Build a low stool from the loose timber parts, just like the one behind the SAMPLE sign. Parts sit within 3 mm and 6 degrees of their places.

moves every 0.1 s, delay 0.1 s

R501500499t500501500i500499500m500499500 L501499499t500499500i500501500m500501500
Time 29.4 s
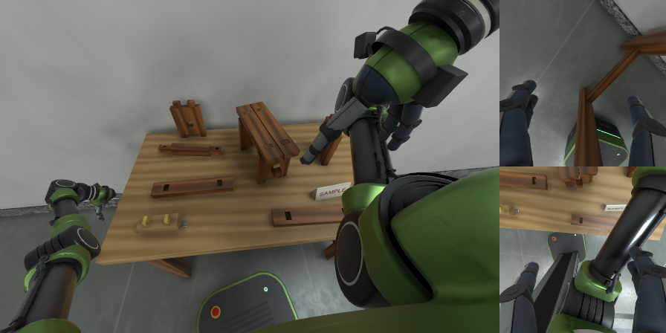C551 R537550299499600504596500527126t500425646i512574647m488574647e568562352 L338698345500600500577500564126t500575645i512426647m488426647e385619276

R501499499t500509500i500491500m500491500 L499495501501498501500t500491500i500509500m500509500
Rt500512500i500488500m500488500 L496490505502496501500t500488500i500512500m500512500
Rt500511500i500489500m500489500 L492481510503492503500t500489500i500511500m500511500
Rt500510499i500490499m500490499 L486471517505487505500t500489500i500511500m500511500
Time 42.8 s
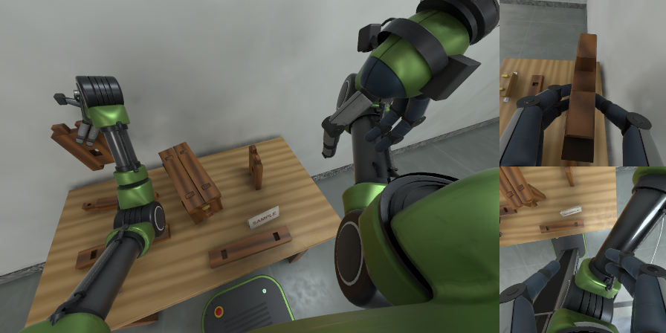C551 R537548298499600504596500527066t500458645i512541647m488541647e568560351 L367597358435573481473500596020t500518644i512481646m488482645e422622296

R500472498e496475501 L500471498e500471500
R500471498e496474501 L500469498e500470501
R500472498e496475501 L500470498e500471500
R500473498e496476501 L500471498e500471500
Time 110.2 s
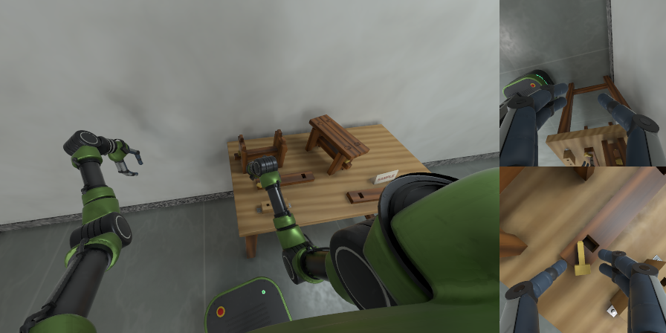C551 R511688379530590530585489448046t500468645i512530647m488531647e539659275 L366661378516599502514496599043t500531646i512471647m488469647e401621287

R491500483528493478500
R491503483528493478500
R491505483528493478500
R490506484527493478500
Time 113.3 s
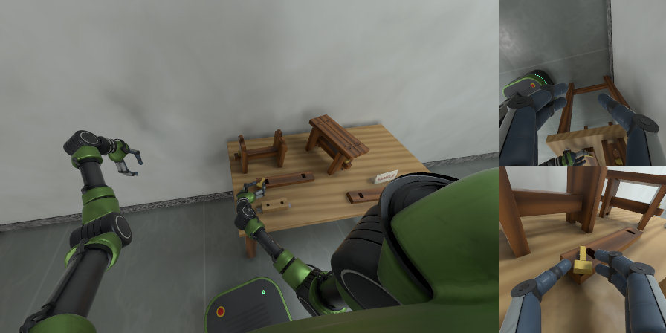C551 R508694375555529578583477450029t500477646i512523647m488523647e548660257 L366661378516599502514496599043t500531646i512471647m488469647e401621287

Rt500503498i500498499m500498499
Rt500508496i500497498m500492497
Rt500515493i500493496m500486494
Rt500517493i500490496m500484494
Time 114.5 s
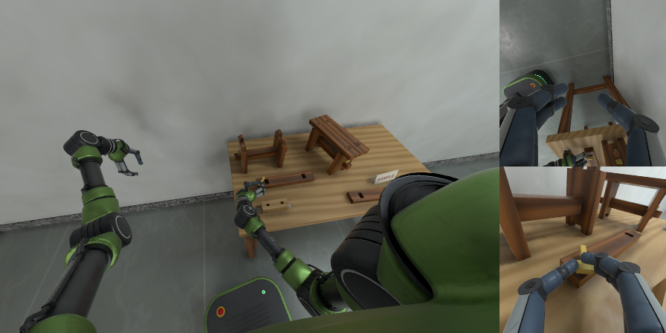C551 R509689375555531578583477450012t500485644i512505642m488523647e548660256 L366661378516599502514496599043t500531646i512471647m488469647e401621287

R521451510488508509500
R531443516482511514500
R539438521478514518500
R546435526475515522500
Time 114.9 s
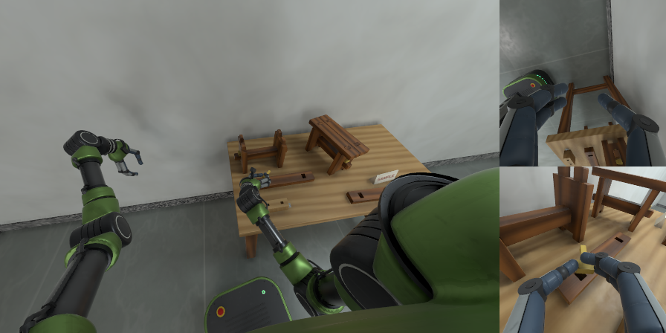C551 R516676378558546568581478446012t500485644i512505642m488523647e546660258 L366661378516599502514496599043t500531646i512471647m488469647e401621287

R550435530474516524500
R553437534474516526500
R554441538476517527500
R555446542477517528500
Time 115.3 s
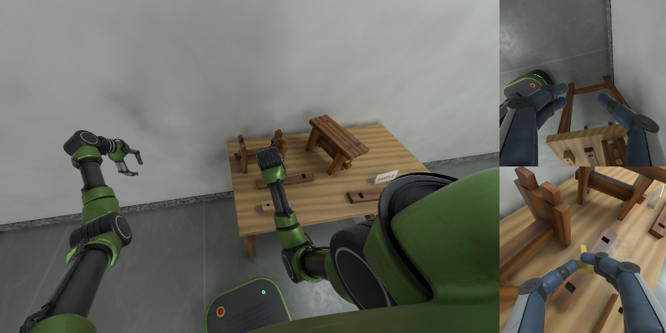C551 R531657388551576541576483437012t500485644i512505642m488523647e539658279 L366661378516599502514496599043t500531646i512471647m488469647e401621287

R555453545479517528500
R553462548481516527500t500512496m500477491
R549471550483515526500
R541483549486514525500
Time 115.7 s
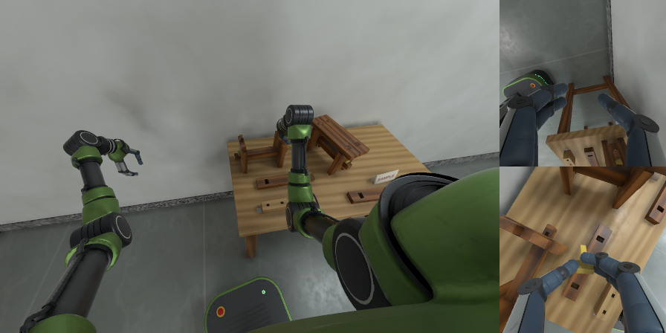C551 R547644402530595514568489427012t500485644i512505642m488523647e543645310 L366661377516599502514496599043t500531646i512471647m488469647e401621286

R532495548488513524500
R522508545490512523500
R512519542492512522500
R502530538493512522500
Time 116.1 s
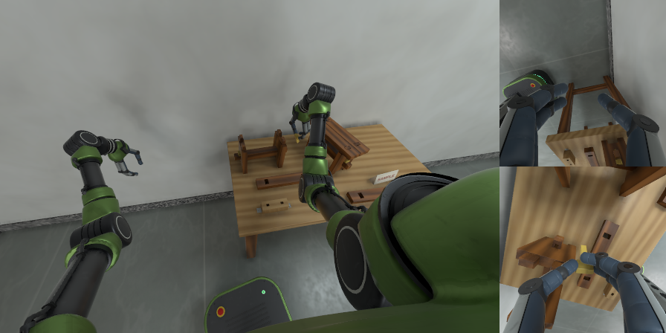C551 R557643417505600497559495419012t500485644i512505642m488522647e553630328 L366661377516599502514496599043t500531646i512471647m488469647e400622286

R494538534493512523500
R488542528494511522500
R485541522495510520500
R485534515497509516500
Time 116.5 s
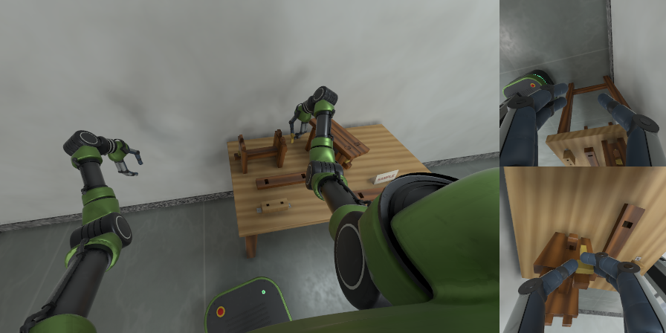C551 R554655428477597489548501412012t500485644i512505642m488522647e560620335 L366661377516599502514496599043t500531646i512471647m488469647e400622286

R487526509498507512500
R491516504
R495508501500502504500
hold
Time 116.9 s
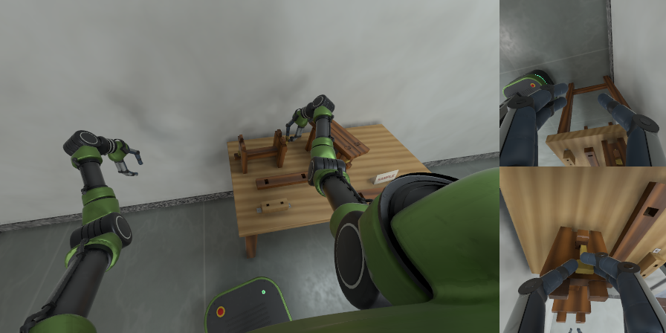C551 R551661431467593488543504410012t500485644i512505642m488522647e560618336 L366661377516599502514496599043t500531646i512471647m488469647e400622286

hold
hold
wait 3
R498499498
Rm500476490
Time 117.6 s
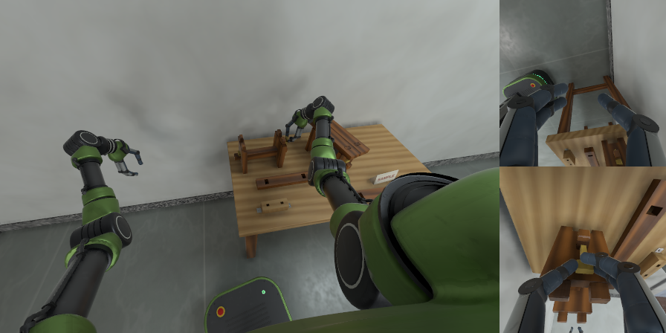C551 R551662431465593488542504409012t500485644i512505642m488522647e560618336 L366661377516599502514496599043t500531646i512471647m488469647e400621286

hold
hold
hold
hold
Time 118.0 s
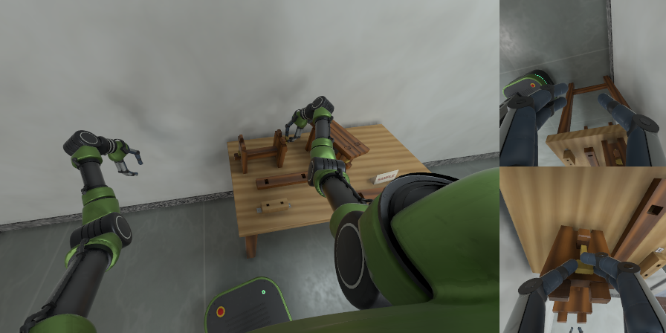C551 R550662431465593488542504409012t500484645i512505642m488522647e560619336 L366661377516599502514496599043t500531646i512471647m488469647e400621286

R499500499500499500500
R497501499499497500500
R496502499498496500500
R495503499498495500500
R494504500498495500500
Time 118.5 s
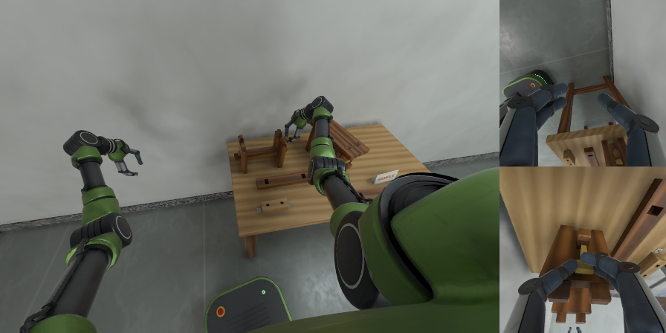C551 R550663431466593487544504410012t500484645i512505642m488522647e560617337 L366661377516599502514496599043t500531646i512471647m488469647e400621286

R494503500498496500500
R494504499
R495503498499498500500
R496504498
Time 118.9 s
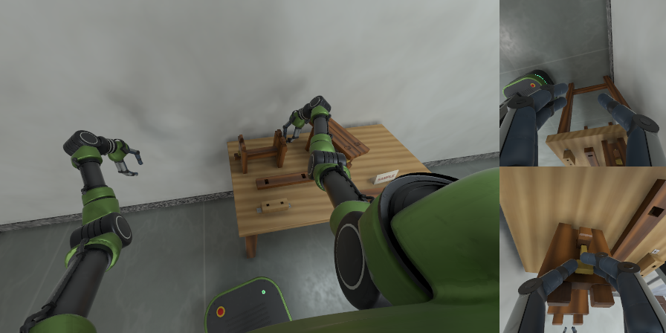C551 R548664431466593483548501412012t500484645i512505642m488522647e560613340 L366661377516599502514496599043t500531646i512471647m488469647e400621286

R498505498
R498506498
R499506498
R499506498501500498500
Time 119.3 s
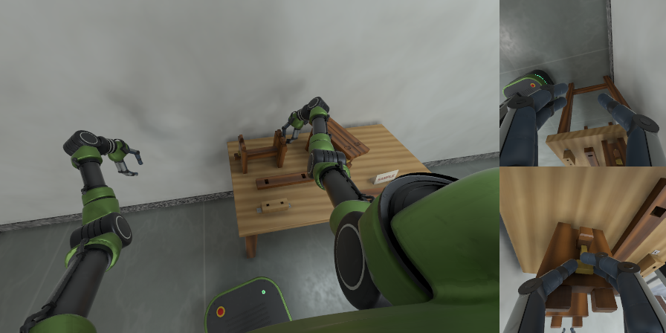C551 R547666431467592482549501413012t500484645i512505642m488522647e559613340 L366661377516599502514496599043t500531646i512471647m488469647e400622286

R498506498
R498506498501500497500
R498506498501500497500
R498506498501500497500
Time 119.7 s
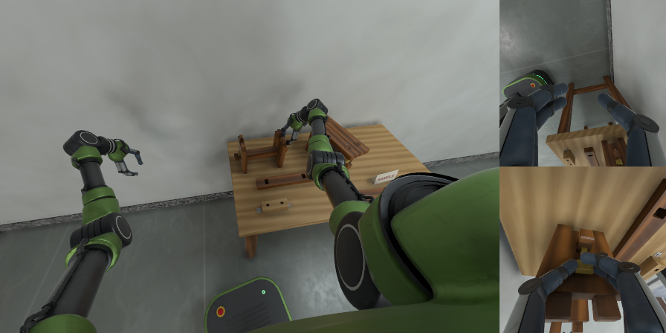C551 R547669431468593482549501413012t500484645i512505642m488522647e559614340 L366661377516599502514496599043t500531646i512471647m488469647e400622286

R499506498501500497500
R499506498
R499507498
R499507498
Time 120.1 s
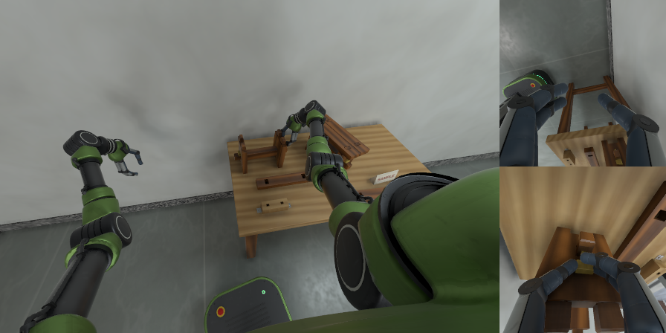C551 R547671431471594483549500413012t500484645i512505642m488522647e558615339 L366661377516599502514496599043t500531646i512471647m488469647e400622286

R499507498500500499500
R499506498
R499506498
R499506498t500512496
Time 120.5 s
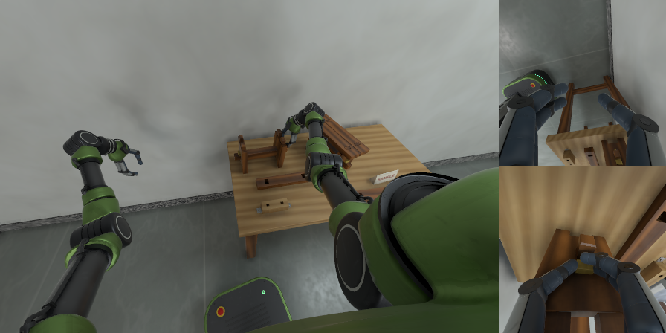C551 R546674431472594483549499413012t500484645i512505642m488522647e557615339 L366661377516599502514496599043t500531646i512471647m488469647e400621286

R499506498
R500505498
hold
hold
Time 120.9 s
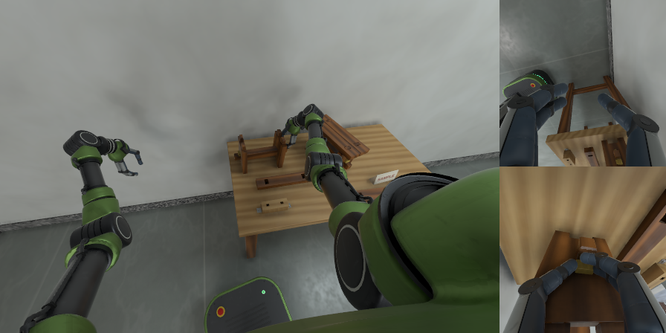C551 R546676431472595483549499413012t500484645i512505642m488521646e557615339 L366661377516599502514496599043t500531646i512471647m488469647e400622286

R499501498
hold
R499501498500500499500
hold
hold
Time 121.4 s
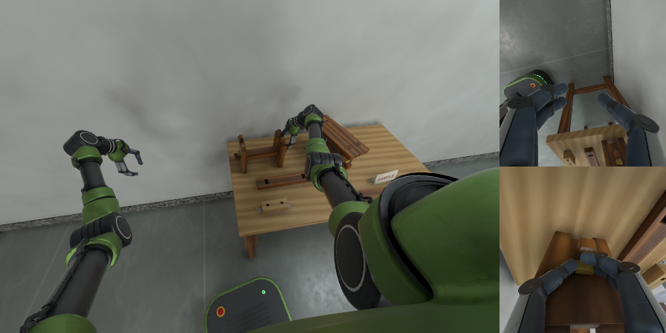C551 R546676431472595483549499413012t500484645i512505642m488521646e557615340 L366661377516599502514496599043t500531646i512471647m488469647e400621286

hold
R500500498t500506498m500488496
R501500499t500499500m500499500
Rt500498500i500502500m500501500
R503499499t500497500i500503500m500502500
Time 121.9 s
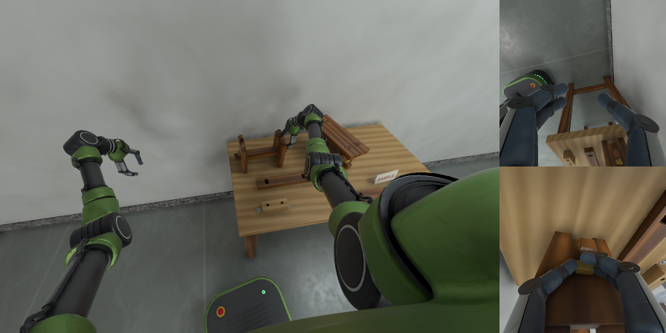C551 R546676431473595483549499413013t500483645i512505642m488522647e557615340 L366661377516599502514496599043t500531646i512471647m488469647e400621286

R505496499t500497500i500505501m500503500
R508493500t500491500i500513502m500507500
R511489500t500484501i500523504m500515500
R513485501t500477500i500529504m500522500
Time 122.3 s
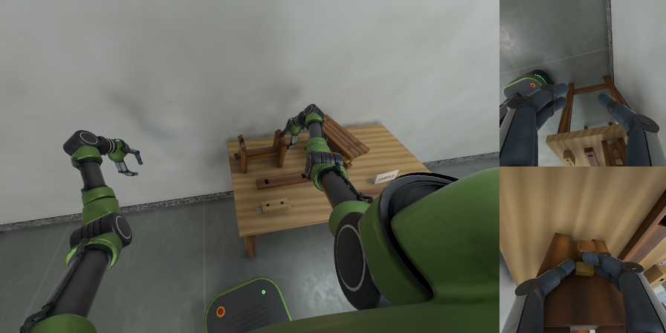C551 R548676431473595483549499413023t500479645i512511643m488526647e558614340 L366661377516599502514496599043t500531646i512471647m488469647e400621286

R516478501t500474500i500533503m500525500
R517473500m500516500
R518469496i500514500m500506499
R517470490
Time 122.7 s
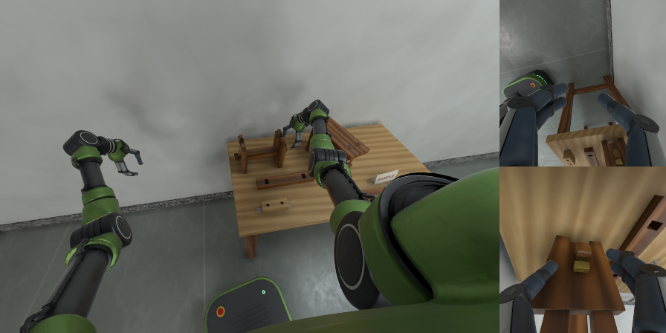C551 R553669432473595483549499413083t500450646i512548647m488552647e561611340 L366661377516599502514496599043t500531646i512471647m488469647e400622286

R516477482
R516483473
R517491462i500501500
R520495454
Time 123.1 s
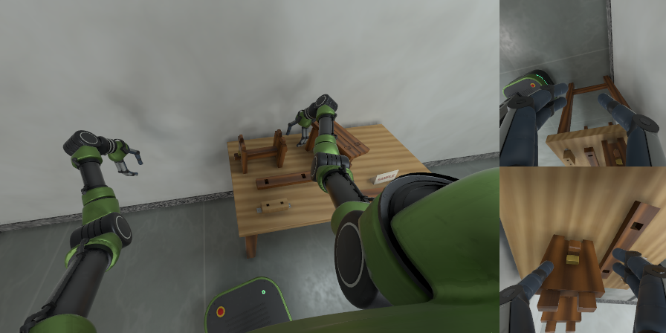C551 R558663428473595484549499413086t500448646i512550647m488551646e563616337 L366661377516599502514496599043t500531646i512471647m488469647e400622286

R526498446
R531499440
R539501436500501500500
R545502434501501498500
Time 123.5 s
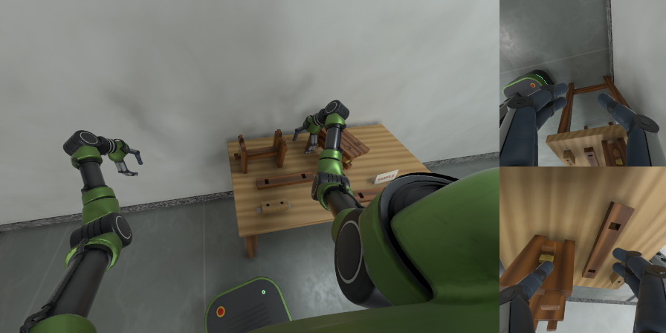C551 R565661413473595484549499413086t500448646i512551647m488551646e565630326 L366661377516599502514496599043t500531646i512471647m488469647e400621286

R551503434502502495500
R555504435504504491500
R558505438506506487500
R561507442508508482500
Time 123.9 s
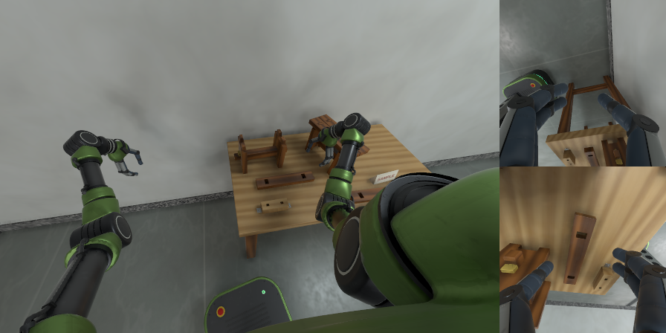C551 R581662393477596488547500412086t500448646i512551647m488551646e568641311 L366661377516599502514496599043t500531646i512471647m488469647e400621286

R564509446509509479500
R566511450509510477500
R569513455509510476500
R571516460508510475500
